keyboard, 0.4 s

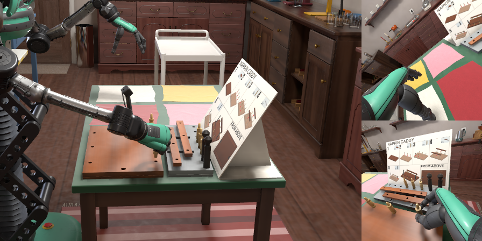R -56 563 1334, -8 71 70, 99 0 11, 4, tips 15 34 124, 16 61 125, 6 44 66, -10 42 59, -22 41 54. L -199 416 1936, 1 100 0, -99 1 -12, 96, tips 15 12 123, 21 -106 124, 4 -106 125, -13 -107 122, -28 -104 102. Base. Camera 1406, 1 34 94, 100 -3 0

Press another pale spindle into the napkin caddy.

R> a1 f7 x3
